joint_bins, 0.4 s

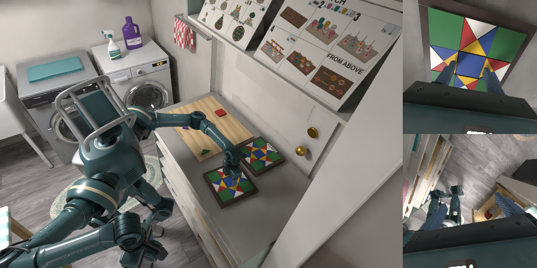R joints 10 120 16 113 -52 100 -152, 307 -370 313, 0 0 -100, 0 -100 0, 110. L joints 77 27 -77 77 -103 94 84, 545 144 45, 0 0 -100, 59 -81 0, 63. Torso joints 369. Base. Camera 527 -572 1099, -13 69 -72, 98 19 0

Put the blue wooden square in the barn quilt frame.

128 128 128 128 128 128 128 255 145 142 136 168 146 152 133 180 128 128 128 128
